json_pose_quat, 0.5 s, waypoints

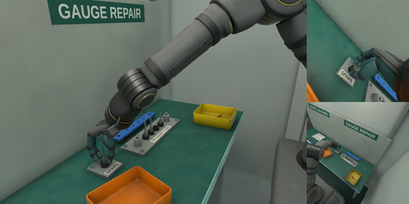R 545 228 832, 0 0 -100, 100 1 0, 25, tips 13 21 104, 20 58 106, 6 58 105. Base. Camera 199 552 1142, 48 -80 -35, -86 -51 -3
{"arm": {"position": [0.545, 0.228, 0.832], "rotation": [0.000, 0.705, 0.709, 0.000], "gripper": 0.025, "thumb": [0.013, 0.021, 0.104], "index": [0.020, 0.058, 0.106], "middle": [0.006, 0.058, 0.105]}, "base": [0.000, 0.000, 0.000]}

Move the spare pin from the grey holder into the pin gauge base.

{"arm": {"position": [0.543, 0.226, 0.833], "gripper": 0.007, "thumb": [0.013, 0.029, 0.105], "index": [0.020, 0.047, 0.106], "middle": [0.006, 0.049, 0.105]}}
